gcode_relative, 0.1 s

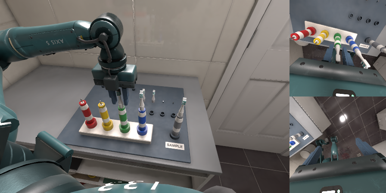R 395 -271 341, 0 0 -100, 0 -100 0, 110. L 336 257 189, 1 0 -100, 34 -94 1, 28. Base. Head 29 42. Camera 103 40 486, 65 36 -67, 48 -88 0

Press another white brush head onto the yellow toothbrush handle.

T2 G91 G1 X0.9 Y0.4 Z19.8
